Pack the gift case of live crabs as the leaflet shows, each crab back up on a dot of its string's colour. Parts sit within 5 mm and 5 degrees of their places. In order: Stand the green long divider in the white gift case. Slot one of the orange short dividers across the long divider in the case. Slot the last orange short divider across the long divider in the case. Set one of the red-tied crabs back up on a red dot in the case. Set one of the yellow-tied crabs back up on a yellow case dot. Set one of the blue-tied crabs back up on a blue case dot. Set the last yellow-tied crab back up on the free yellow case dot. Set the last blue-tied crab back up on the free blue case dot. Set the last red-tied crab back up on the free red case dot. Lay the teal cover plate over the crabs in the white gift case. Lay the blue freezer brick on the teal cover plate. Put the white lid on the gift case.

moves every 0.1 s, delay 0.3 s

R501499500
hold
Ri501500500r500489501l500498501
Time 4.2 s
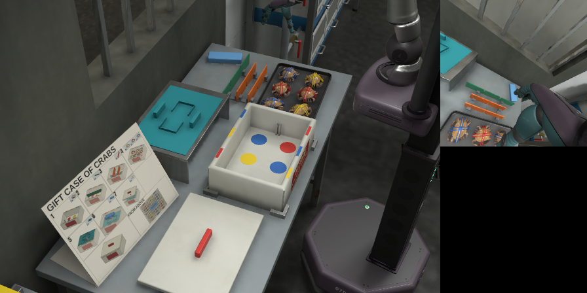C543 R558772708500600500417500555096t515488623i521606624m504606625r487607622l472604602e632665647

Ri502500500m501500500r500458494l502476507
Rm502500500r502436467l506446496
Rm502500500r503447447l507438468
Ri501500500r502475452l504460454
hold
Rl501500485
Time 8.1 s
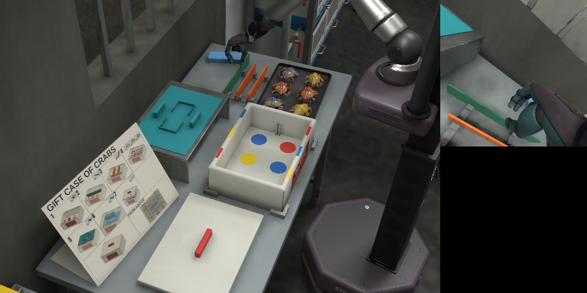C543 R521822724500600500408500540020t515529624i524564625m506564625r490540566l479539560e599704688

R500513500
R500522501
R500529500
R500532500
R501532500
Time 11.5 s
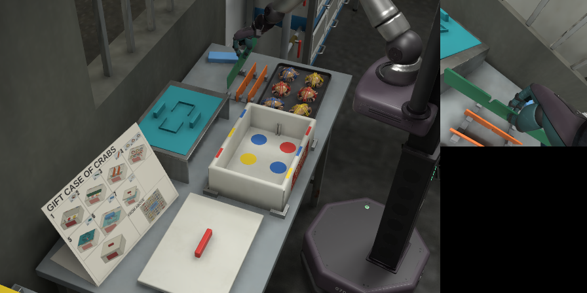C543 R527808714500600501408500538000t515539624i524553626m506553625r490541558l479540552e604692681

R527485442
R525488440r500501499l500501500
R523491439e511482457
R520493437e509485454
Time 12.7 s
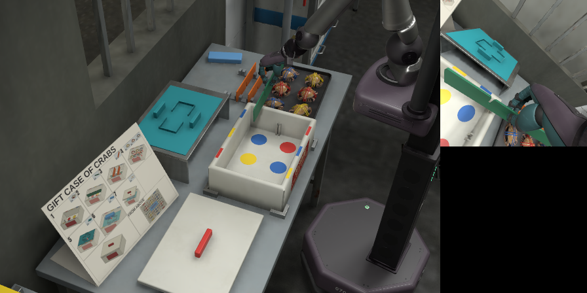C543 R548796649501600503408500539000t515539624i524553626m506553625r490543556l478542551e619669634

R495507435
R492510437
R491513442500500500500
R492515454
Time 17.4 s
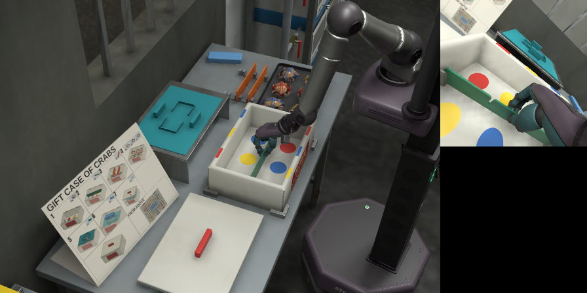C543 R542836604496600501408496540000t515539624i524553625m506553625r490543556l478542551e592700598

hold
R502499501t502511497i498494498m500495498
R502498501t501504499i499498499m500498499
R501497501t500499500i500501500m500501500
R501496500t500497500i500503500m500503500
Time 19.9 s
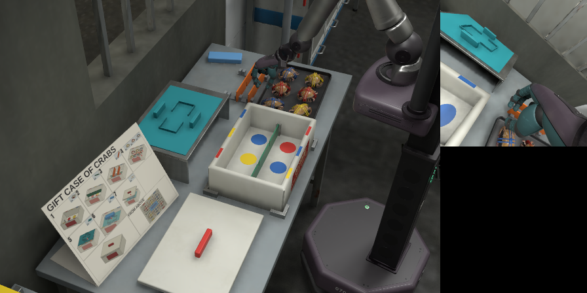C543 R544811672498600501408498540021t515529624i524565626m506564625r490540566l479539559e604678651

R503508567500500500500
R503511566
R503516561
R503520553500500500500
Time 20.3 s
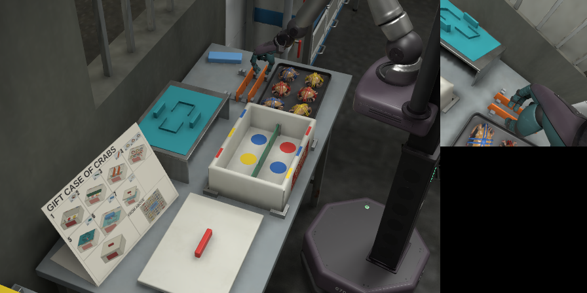C543 R545813696499600500408499540021t515529624i524565626m506564625r490540566l479539559e609682672

R503520536
R502517520
R501511507
R501506502
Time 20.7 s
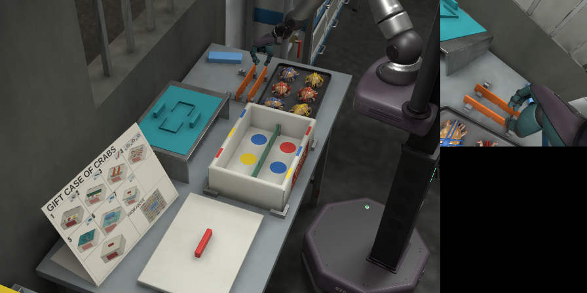C543 R546819717500600500408500539021t515529624i524565626m506564625r490540566l479539559e616691690

hold
hold
hold
hold
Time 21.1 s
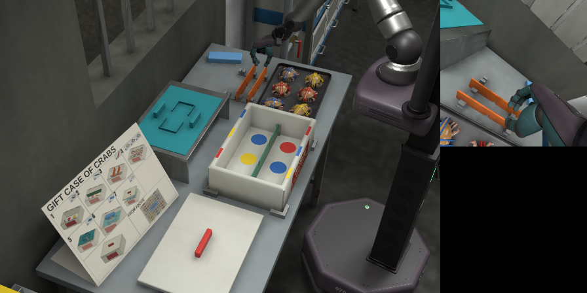C543 R546823721500600500408500539021t515529624i524565626m506564625r490540566l479539559e617696696

hold
hold
hold
R500499499
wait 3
R500506499
R500513499500499499500
R499523499
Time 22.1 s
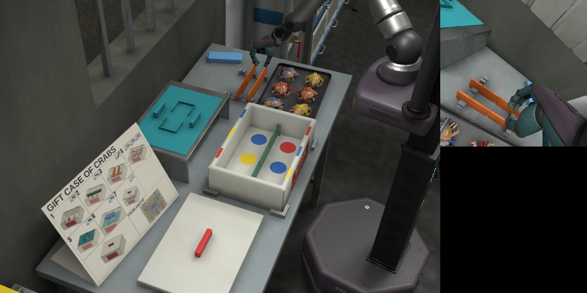C543 R546823720500600500408500539021t515529624i524565626m506564625r490540566l479539559e617696696

R499529500
R500533499
R501532500
R501526499
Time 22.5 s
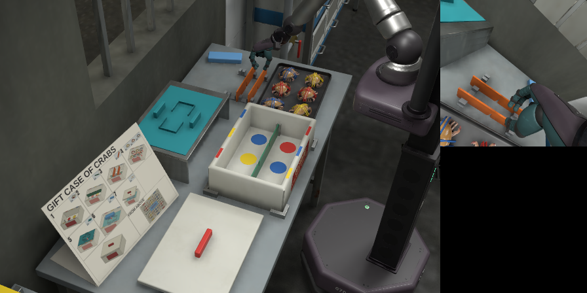C543 R545828720501600500408501539021t515529624i524565626m506564625r490540566l479539559e615699697

R501519500
R501510500
hold
hold
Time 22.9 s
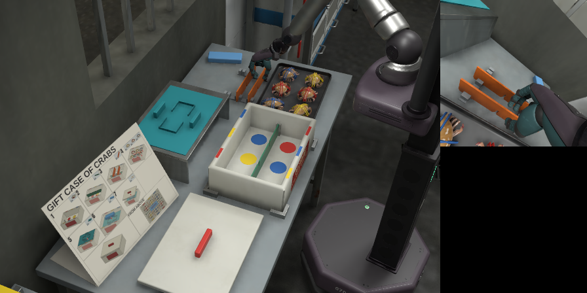C543 R545839720501600500408501539021t515529624i524565626m506564625r490540566l479539559e610708700

hold
Rt500505500i499494500m500495500
hold
Rt500505500i500494500m500495500
Rt500505500i500494500m500494500
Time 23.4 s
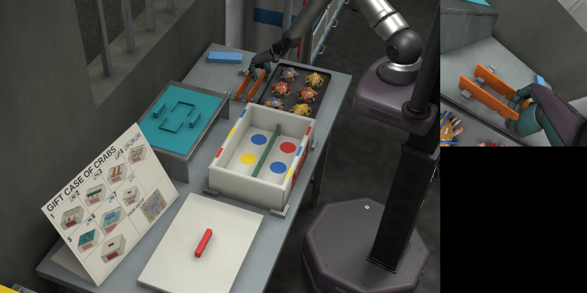C543 R545841720501600500408501539021t515529624i524565626m506564625r490540566l479539559e609710701

Rt499504500i500494500m500495500
Rt499505500i500494500m500494500
Rt500505500i500494500m500494500
Rt500501499i500498499m500499499
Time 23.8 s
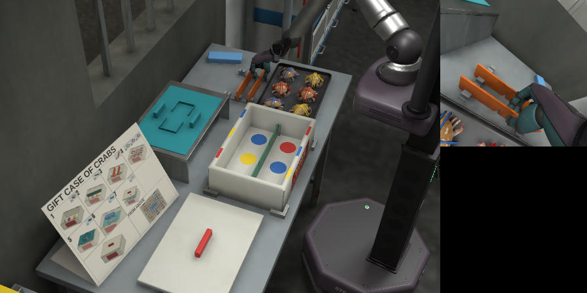C543 R545841720501600500408501539007t516535625i524557626m506557626r490540566l479539559e609710701

Rt501506498i499496498m500498498r500500499
Rt501512495i498494497m499496497r500500497l500500497
Rt502516494i498493497m499494497
Rt502514495r500500497
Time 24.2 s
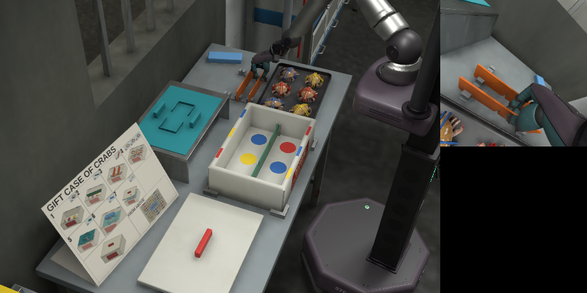C543 R545841720501600500408500539001t515537625i524553626m507553626r490540566l479539559e609710701

R501496499i498492497r500500497l501501498
R501489499l501501498
R501477499500499500500r500500497l501501498
R501462499500497500500r500500497l500500498
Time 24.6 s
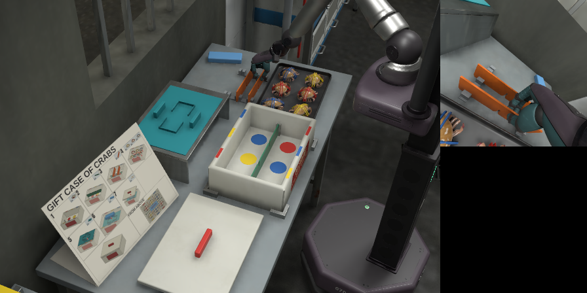C543 R545841720501600500408501539000t515539624i524553626m506553625r490540563l479539557e609710701

R500451495500494500500
R500443488500489500500t501513495r500501497l500500498
R499443477500485500500
R498447466500482500500
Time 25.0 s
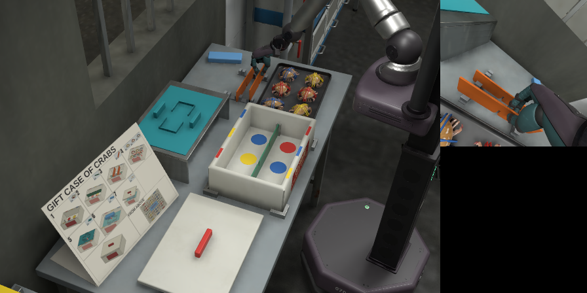C543 R545832720501600500407501537000t515539624i524553626m506553625r490540560l479540554e612705699

R496455455500481500500r500501499l500501499
R495464446500480500500
R494473440499479500500
R494479437499478500500r499501499l500501499
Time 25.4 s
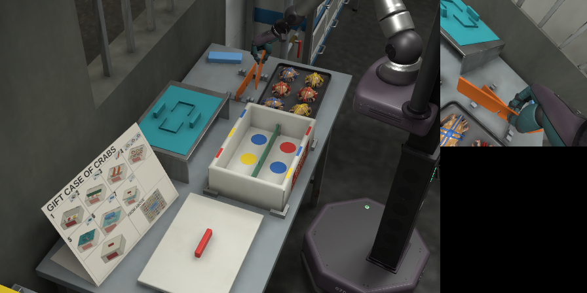C543 R544813711501600501402500519000t515539624i524553626m506553625r490541557l479540552e625693697

R494484436499478500500
R494487435500478500500
R494490434500478500500
R494492434499477500500
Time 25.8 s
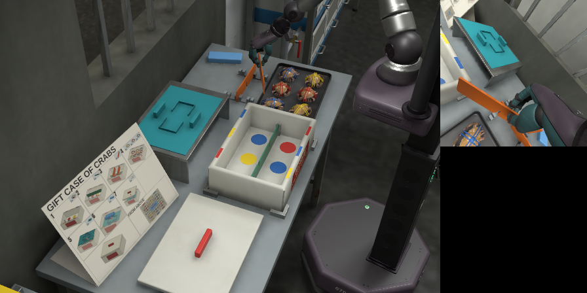C543 R542803690501600501400501494000t515539624i524553626m506553625r490542556l478542551e631688695

R494494434499477500500
R495496434499477500500
R495497433499477500500
R494498433499477501500
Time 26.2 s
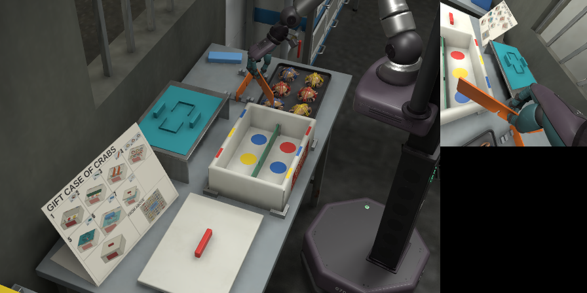C543 R539800667501600501406501466000t515539624i524553626m506553625r490542556l478542551e628688693

R494499434500478500500
R494500435500478500500
R495501434500479500500
R495502434499479500500
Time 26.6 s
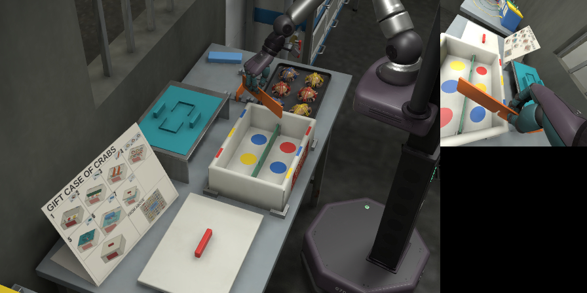C543 R537799643500600500419500441000t515539624i524553626m506553625r490542556l478542551e620691693

R495504435499480501500
R495506435500480501500
R495509438500482500500
R496513444500484500500
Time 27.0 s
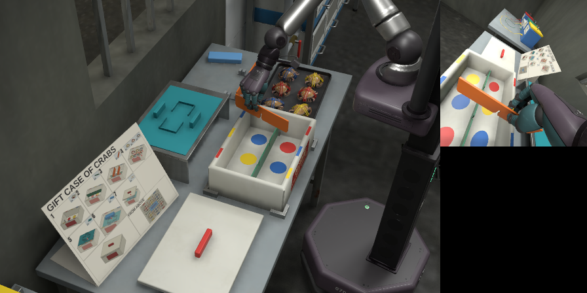C543 R534800620501600501437501422000t515539624i524553626m506553625r490542556l478542551e607696688

R497515457499488500500
R499515473499492501500
R500511487499496501500
R501506495500498500500
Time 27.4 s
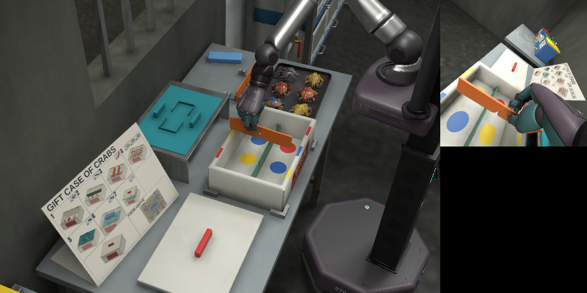C543 R531804598500600501456501410000t515539624i524553626m506553625r490542556l478542551e593703680

R501502499500499500500
hold
hold
hold
